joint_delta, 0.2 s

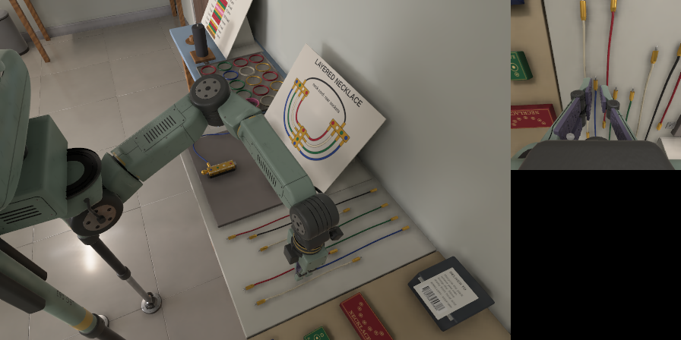R joints -23 108 93 107 74 83 -84, 641 -243 851, 0 1 -100, -5 100 1, 14. Torso joints 609. Base. Camera 441 -496 1593, 21 61 -77, 94 -35 -2

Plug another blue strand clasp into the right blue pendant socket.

R504489514485512493513500 B500500500
